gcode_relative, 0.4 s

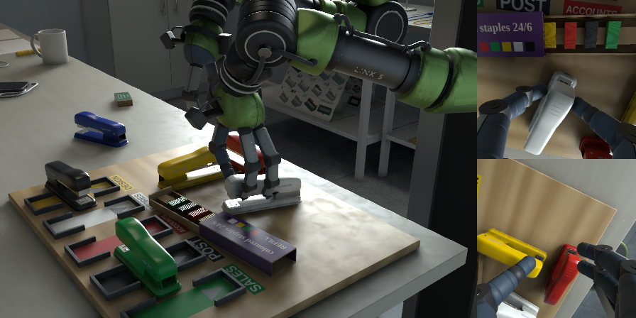R 384 -231 856, 0 0 -100, -87 -49 0, 47, tips 0 -33 145, 12 32 147, -12 31 147. L 441 -57 807, -1 8 -100, 4 -100 -8, 38, tips 0 24 144, 12 -19 149, -12 -43 147. Camera 873 525 1160, -54 -74 -40, -80 59 -1

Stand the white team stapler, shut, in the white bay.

T2 G91 G1 X-0.3 Y0.1 Z0.1 A0.0 B1.3 C-1.8 S34.9
T2 M100 (middle) 0.0 8.5 0.0
